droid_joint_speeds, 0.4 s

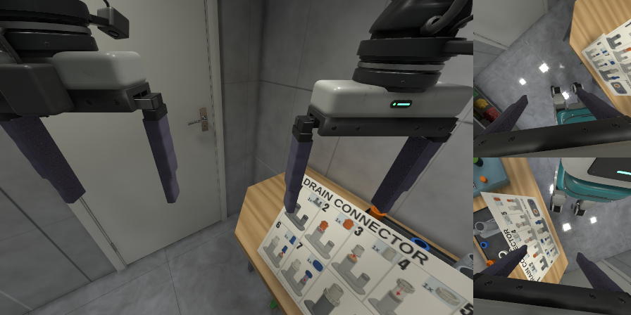R joints 135 40 -98 110 -50 98 -109, 341 -150 374, 0 0 -100, 0 100 0, 128. L joints 146 39 -108 107 136 -97 64, 337 159 400, 0 0 -100, 0 -100 0, 128. Torso joints 376. Base. Camera 160 0 567, 85 0 -53, 0 -100 0

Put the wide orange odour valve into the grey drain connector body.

[0.00, 0.01, 0.00, 0.00, 0.00, 0.00, 0.00, 0.00, 0.00, -0.01, 0.00, -0.01, 0.00, 0.00, 0.00, 0.00, 0.000, 0.027, -0.003, -0.568]
